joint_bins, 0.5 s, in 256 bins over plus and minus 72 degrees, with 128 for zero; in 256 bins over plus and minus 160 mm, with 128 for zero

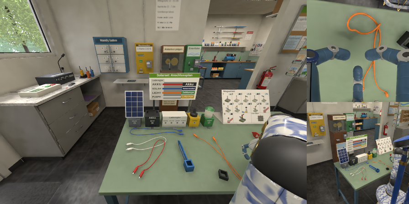R joints 45 14 -6 94 3 72 -119, 342 -334 837, 2 1 -100, 40 92 2, 30, tips 0 -23 133, 19 11 133, -20 12 133. Torso joints 275. Base. Camera 31 150 1331, 90 -1 -44, -1 -100 0

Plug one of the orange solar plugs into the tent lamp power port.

123 147 140 102 141 128 115 54 128 128 128 128 128 128 128 128 128 128 128 128 128
